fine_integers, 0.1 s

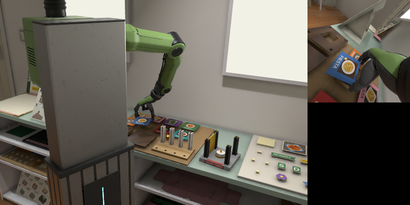R 270 -543 60, 2 -4 -100, 91 42 0, 81, tips 15 -2 125, 23 95 125, 6 93 126, -10 41 60. Base. Camera -828 376 685, 70 -62 -35, -66 -75 1
27025,-54334,5979,16724,26108,-322,8098,1499,-192,12455,2344,9545,12519,639,9268,12570,-1003,4122,5969,0,0,0

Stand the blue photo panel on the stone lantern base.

28336,-48298,7056,13669,28159,-8,6653,1537,298,12555,2294,8959,12599,640,9333,12568,-1001,4124,5960,1,0,3
